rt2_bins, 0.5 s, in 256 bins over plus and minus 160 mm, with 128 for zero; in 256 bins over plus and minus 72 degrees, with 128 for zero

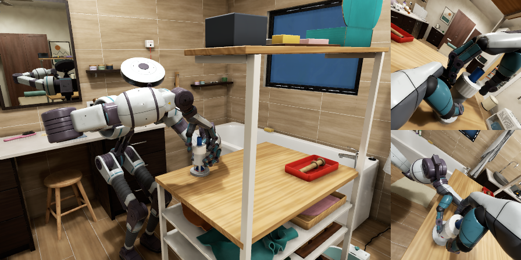R 646 -103 127, -2 -10 -99, 34 93 -10, 74, tips 21 10 153, 30 105 154, 5 105 154. L 648 -98 65, 1 -91 -41, -100 -1 0, 45, tips 22 -24 153, 30 -89 155, 6 -90 154. Camera 1319 -942 519, -61 74 -28, 77 63 -2

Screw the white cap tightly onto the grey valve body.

0 126 126 129 124 129 226 96 128 128 128 128 128 128 128 128 128 128 128 128 128 128 128 189 128 128 128 128 128 128 128 128 128
